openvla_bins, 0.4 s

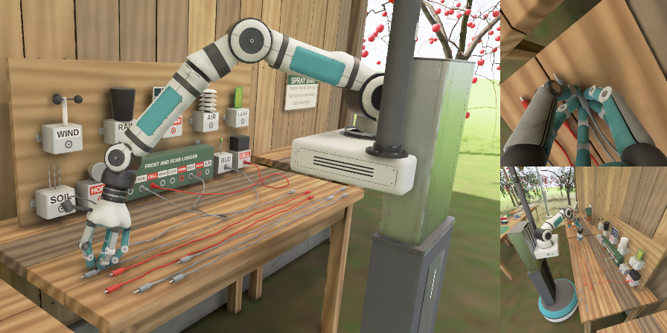R -360 226 1037, -23 97 -1, 52 13 85, 21, tips 0 -22 146, 13 -4 147, 11 14 145, -11 13 145, -14 -4 147. Base. Camera 514, 6 -97 -25

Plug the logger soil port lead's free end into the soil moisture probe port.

127 124 126 121 127 133 0 128 141 121 111 133 115 117 114 117 139 114 117 145 134 115 128 128 128
